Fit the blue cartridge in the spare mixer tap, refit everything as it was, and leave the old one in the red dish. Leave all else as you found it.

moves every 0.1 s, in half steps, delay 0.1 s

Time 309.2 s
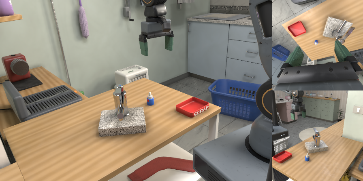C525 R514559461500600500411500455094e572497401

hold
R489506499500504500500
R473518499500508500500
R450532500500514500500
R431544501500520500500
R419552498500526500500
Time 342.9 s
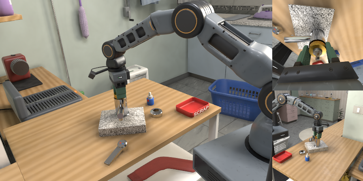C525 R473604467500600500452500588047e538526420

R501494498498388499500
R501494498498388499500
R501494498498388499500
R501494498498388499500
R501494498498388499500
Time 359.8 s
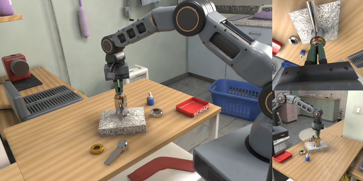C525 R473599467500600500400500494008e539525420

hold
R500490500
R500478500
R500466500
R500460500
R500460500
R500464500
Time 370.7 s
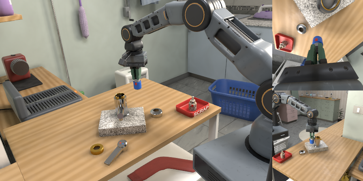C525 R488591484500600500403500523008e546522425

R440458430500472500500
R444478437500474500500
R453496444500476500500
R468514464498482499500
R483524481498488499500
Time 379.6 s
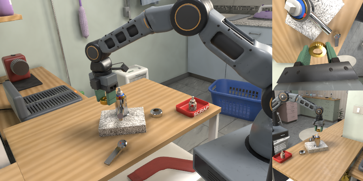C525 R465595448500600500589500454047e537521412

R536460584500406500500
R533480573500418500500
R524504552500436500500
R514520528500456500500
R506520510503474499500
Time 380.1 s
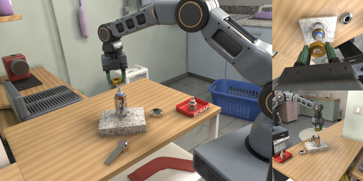C525 R473589466500600499597500524047e540522419

R503512504501488498500
R500502500500496500500
hold
hold
hold
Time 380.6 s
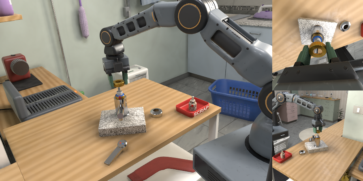C525 R473591467500600500595500532047e540523419

R500500500
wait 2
R500516500
R499534502
R500542500
R500540500
R500532500
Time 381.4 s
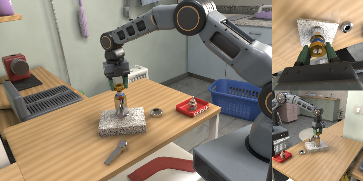C525 R473598467500600500595500532047e538525420

R500526500
R503520499
R503518499
R500512500
hold
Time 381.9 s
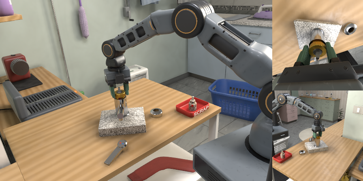C525 R473604467500600500595500532047e538526420

hold
R502504501500544500500
R502504501500588500500
R502504501500610500500
R502504501500612500500
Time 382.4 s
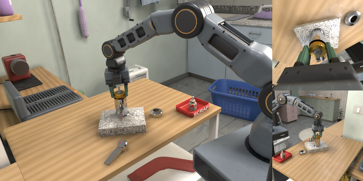C525 R473604467500600500599500484047e538526420

R502504501500612500500
R502504501500612500500
R502504501500612500500
R502504501500612500500
R502504501500612500500
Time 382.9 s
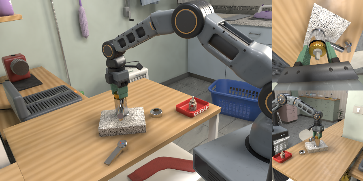C525 R473604467500600500541500409047e538526420

R502504501500612500500
R502504501500612500500
R502504501500614500500
R502504501500614500500
R502504501500612500500
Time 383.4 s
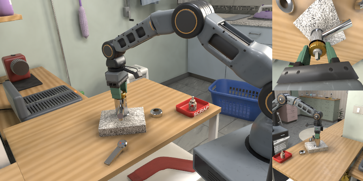C525 R473604467500600500446500416047e538526420

R502504501500612500500
R502504501500612500500
R502504501500612500500
R502504501500612500500
R502504501500612500500
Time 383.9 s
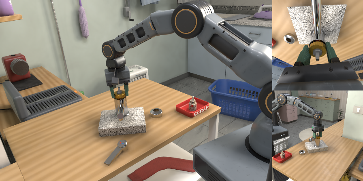C525 R473604467500600500400500499047e538526420

R502504501500612500500
R502504501500612500500
R502504501500614500500
R502504501500614500500
R502504501500606500500
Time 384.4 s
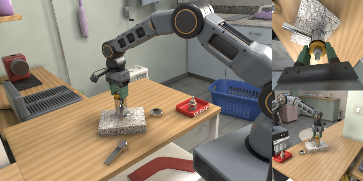C525 R473604467500600500445500583047e538526420

R502504501500568500500
hold
R502504501500506500500
hold
hold
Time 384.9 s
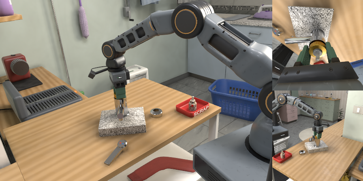C525 R473604467500600500472500596047e538526420

R502506501500500500510
R502506501500500500509
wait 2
R500502500
hold
R500498500500492500500
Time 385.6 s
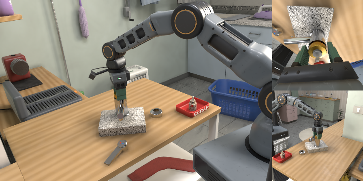C525 R473605467500600500472500596056e538526420

R500496500500456500500
R500494500500418500500
R500494500500396500500
R500498500500390500500
R500500500500390500500
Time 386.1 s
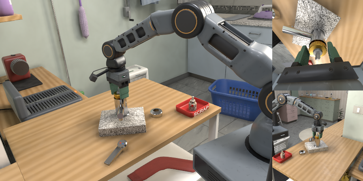C525 R473604467500600500424500564056e538526420

R500500500500390500500
R500500500500390500500
R500500500500390500500
R500500500500392500500
R500500500500392500500
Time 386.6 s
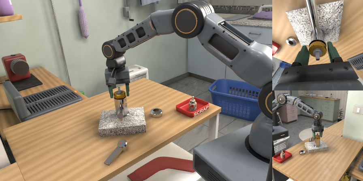C525 R473604467500600500404500472056e538526420

R502500501500390500500
R502500501500390500500
R500500500500390500500
R500500500501390498500
R500500500501390498500
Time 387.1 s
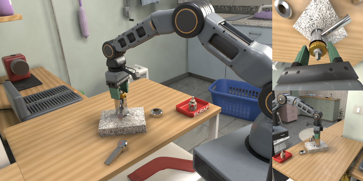C525 R473604467499600500470500405056e538526420

R500500500500390500500
R500500500498390499500
R500500500500392500500
R500500500500392500500
R500500500500390500500
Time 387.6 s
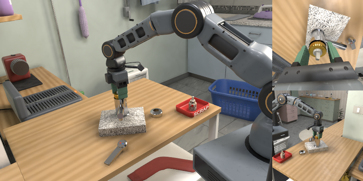C525 R473604467500600500562500422056e538526420

R500500500500390500500
R500500500500390500500
R500498500500390500500
R500500500500398500481
R500500500500434500500
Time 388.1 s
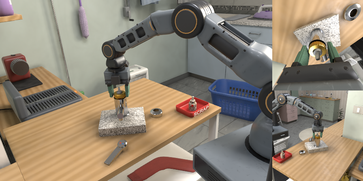C525 R473604467500600500600500508056e538526420

R500500500500474500500
hold
hold
hold
R502500501500508500500
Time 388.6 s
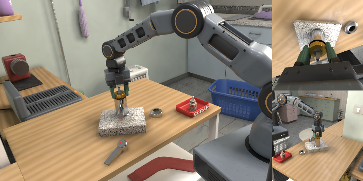C525 R473604467500600500596500528047e538526420

R502500501500544500500
R502500501500584500500
R502500501500606500500
R502500501500610500500
R502500501500612500500
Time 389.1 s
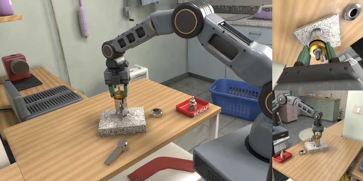C525 R473604467500600500595500470047e538526420

R502500501500612500500
R502500501500612500500
R502500501500610500500
R502500501500610500500
R502500501500610500500
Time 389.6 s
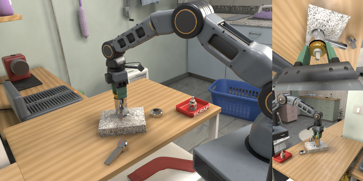C525 R473604467500600500527500404047e538526420

R502500501500612500500
R502500501500612500500
R502500501500610500500
R502500501500610500500
R502500501500612500500
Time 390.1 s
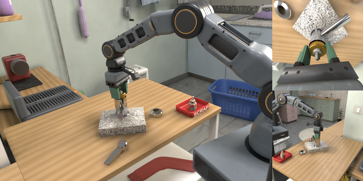C525 R473604467500600500434500425047e538526420

R502500501500612500500
R502500501501610498500
R502500501501610498500
R502500501500612500500
R502500501500612500500
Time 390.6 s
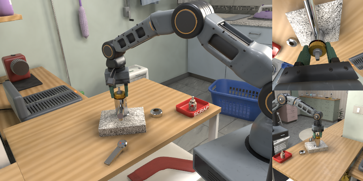C525 R473604467500600500401500514047e538526420

R502500501501610498500
R502500501500610500500
R502500501500610500500
R502500501500604500500
R502500501500568500500
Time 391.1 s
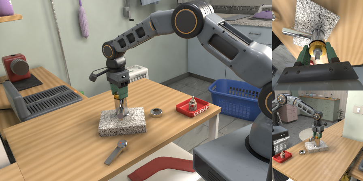C525 R473604467500600500457500590047e538526420

hold
hold
hold
R502500501500500500510
hold
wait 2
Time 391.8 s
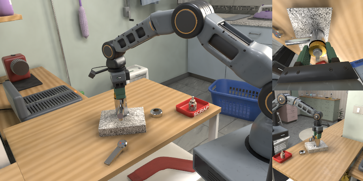C525 R473604467500600500477500597050e538526420

hold
hold
R498500499500476500500
R498500499500434500500
R500500500500402500500
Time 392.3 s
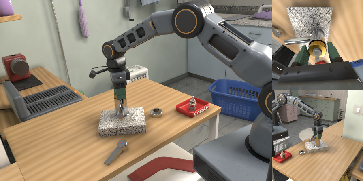C525 R473604467500600500466500594057e538526420

R500498500500392500500
R500498500500390500500
R500500500500390500500
R500500500500390500500
R502500501500390500500
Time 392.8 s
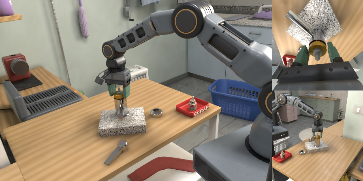C525 R473604467500600500403500525057e538526420

R500500500500392500500
R500500500500392500500
R500500500501390498500
R500500500501390498500
R500500500500390500500
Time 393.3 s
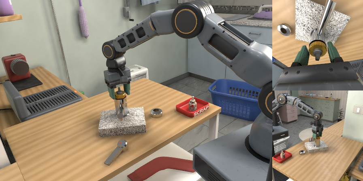C525 R473604467500600500425500434057e538526420

R500500500498390499500
R502500501500390500500
R500500500500390500500
R500498500500392500500
R500500500500392500500
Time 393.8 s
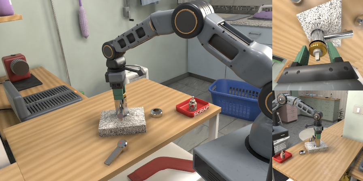C525 R473604467500600500514500401057e538526420

R500500500500390500500
R500500500500390500500
R500500500500390500500
R500500500500390500500
R500500500500390500500
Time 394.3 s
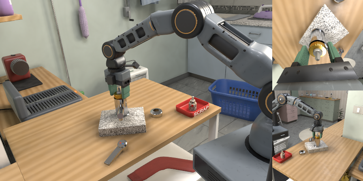C525 R473604467500600500590500456057e538526420

R500500500500392500500
R500500500500414500500
R500500500500456500500
hold
hold
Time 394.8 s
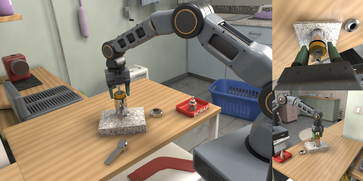C525 R473604467500600500597500523057e538526420

R502498501500500500480
hold
R500500500
hold
hold
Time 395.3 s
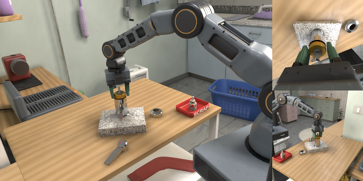C525 R473604467500600500597500523047e538526420

hold
R502500501500524500500
R502500501500566500500
R502500501500598500500
R500500500500610500500
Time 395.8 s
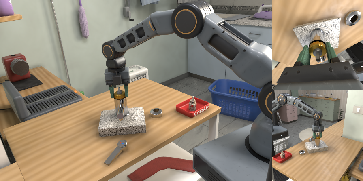C525 R473604467500600500599500484047e538526420

R500500500500610500500
R500500500500610500500
R500500500500610500500
R500500500500612500500
R500500500500612500500
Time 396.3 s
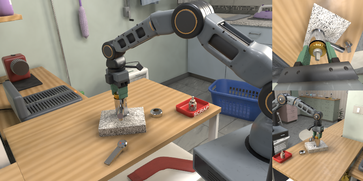C525 R473604467500600500541500409047e538526420

R500500500500610500500
R500500500500610500500
R500500500500612500500
R500500500500612500500
R502500501500610500500
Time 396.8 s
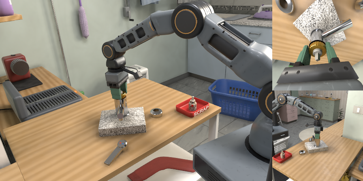C525 R473604467500600500445500416047e538526420

R502500501500610500500
R502500501500610500500
R502500501500612500500
R502500501500612500500
R502500501500610500500
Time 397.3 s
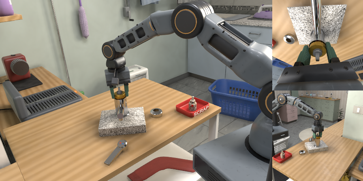C525 R473604467500600500400500500047e538526420

R502500501500610500500
R502500501500612500500
R502500501500612500500
R502500501500610500500
R502500501500610500500
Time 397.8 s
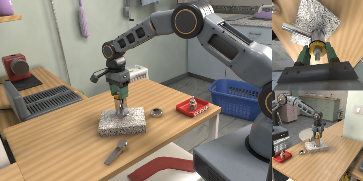C525 R473604467500600500445500583047e538526420

R502500501500588500500
R502500501500546500500
hold
hold
R502500501500500500510
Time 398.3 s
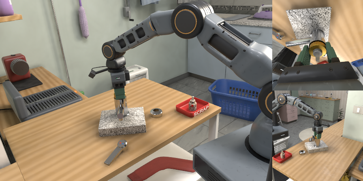C525 R473604467499600500482500598047e538526420

hold
hold
hold
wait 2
R500500500500492500500
R500500500500456500500
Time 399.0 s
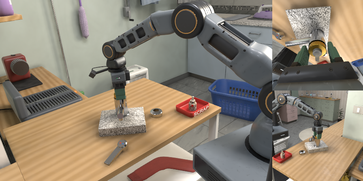C525 R473604467500600500482500598057e538526420

R500500500500416500500
R500500500500394500500
R500498500500390500500
R500498500500390500500
R500500500500390500500
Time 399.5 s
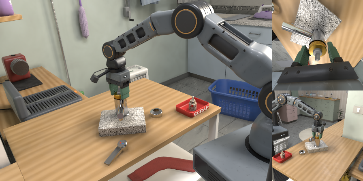C525 R473604467500600500417500556057e538526420

R500500500500390500500
R500500500500390500500
R500500500500390500500
R500500500500392500500
R500500500500392500500
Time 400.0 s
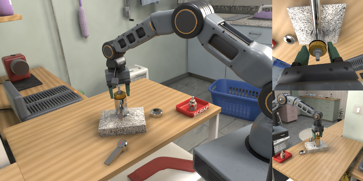C525 R473604467500600500407500462057e538526420

R500500500500390500500
R500500500500390500500
R500500500501390498500
R500500500500390500500
R501500498500390500500
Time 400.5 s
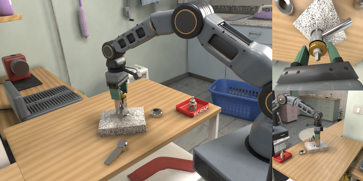C525 R473604467500600500480500402057e538526420

R502500501500392500500
R500498500500390500500
R500500500500390500500
R500500500500390500500
R500500500500390500500
